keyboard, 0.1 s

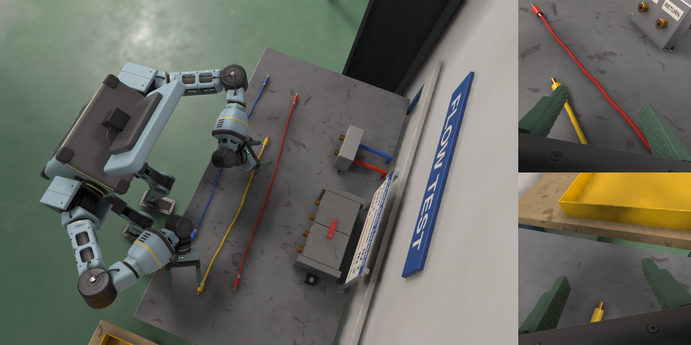R -176 1580 230, 8 57 -82, -100 0 -10, 84. L 97 1633 750, 72 57 39, 47 0 -88, 84. Base. Camera 1737, 4 93 38, 100 -5 0

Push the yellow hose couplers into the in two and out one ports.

R> d6 f7 w5 e3 L> d1 f3 w4 q4
